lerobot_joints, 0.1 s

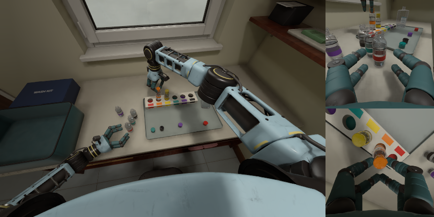R joints 80 1 -79 41 75 -89 -92, 594 -36 130, 0 1 -100, -66 75 1, 18, tips 19 -17 130, 19 17 131, -19 5 127, -19 -5 127. L joints -28 58 -20 109 -12 31 133, 372 172 44, 57 -81 -16, -82 -58 1, 51, tips 18 34 131, 19 -33 131, -19 -33 131, -19 33 131. Torso joints 696. Base. Head -8 56. Camera 124 -9 604, 55 -8 -83, -14 -99 0
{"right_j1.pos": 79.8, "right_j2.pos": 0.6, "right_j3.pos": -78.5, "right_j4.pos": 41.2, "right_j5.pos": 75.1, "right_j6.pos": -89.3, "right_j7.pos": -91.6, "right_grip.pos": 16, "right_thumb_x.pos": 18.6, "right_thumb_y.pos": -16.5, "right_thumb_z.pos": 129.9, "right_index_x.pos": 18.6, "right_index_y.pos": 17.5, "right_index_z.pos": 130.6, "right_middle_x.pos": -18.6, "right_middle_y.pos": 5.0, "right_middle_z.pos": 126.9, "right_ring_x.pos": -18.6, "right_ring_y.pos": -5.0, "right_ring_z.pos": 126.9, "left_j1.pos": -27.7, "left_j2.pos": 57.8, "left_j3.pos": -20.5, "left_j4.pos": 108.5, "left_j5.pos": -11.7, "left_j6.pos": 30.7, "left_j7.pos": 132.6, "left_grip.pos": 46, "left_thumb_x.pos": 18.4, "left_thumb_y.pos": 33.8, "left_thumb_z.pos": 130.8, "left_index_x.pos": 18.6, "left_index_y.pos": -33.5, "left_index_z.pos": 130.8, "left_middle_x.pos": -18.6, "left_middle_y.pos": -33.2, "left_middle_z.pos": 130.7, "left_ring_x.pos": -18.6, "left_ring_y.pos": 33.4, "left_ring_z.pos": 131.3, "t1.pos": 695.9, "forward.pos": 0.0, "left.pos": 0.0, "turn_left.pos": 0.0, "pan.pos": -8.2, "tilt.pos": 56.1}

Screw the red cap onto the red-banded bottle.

{"right_j1.pos": 79.6, "right_j2.pos": -0.7, "right_j3.pos": -78.4, "right_j4.pos": 38.4, "right_j5.pos": 75.5, "right_j6.pos": -89.5, "right_j7.pos": -93.0, "right_grip.pos": 3, "right_thumb_x.pos": 18.8, "right_thumb_y.pos": 5.2, "right_thumb_z.pos": 119.4, "right_index_x.pos": 17.6, "right_index_y.pos": -17.5, "right_index_z.pos": 109.6, "right_middle_x.pos": -18.6, "right_middle_y.pos": -17.7, "right_middle_z.pos": 112.2, "right_ring_x.pos": -18.6, "right_ring_y.pos": 17.6, "right_ring_z.pos": 112.2, "left_j1.pos": -26.1, "left_j2.pos": 57.3, "left_j3.pos": -21.7, "left_j4.pos": 108.3, "left_j5.pos": -12.2, "left_j6.pos": 30.0, "left_j7.pos": 133.0, "left_grip.pos": 38, "left_thumb_x.pos": 18.4, "left_thumb_y.pos": 29.6, "left_thumb_z.pos": 130.7, "left_index_x.pos": 18.6, "left_index_y.pos": -29.1, "left_index_z.pos": 130.8, "left_middle_x.pos": -18.6, "left_middle_y.pos": -28.7, "left_middle_z.pos": 130.7, "left_ring_x.pos": -18.6, "left_ring_y.pos": 28.9, "left_ring_z.pos": 131.3, "t1.pos": 695.9, "forward.pos": -0.2, "left.pos": -0.2, "turn_left.pos": 0.0, "pan.pos": -8.3, "tilt.pos": 56.1}
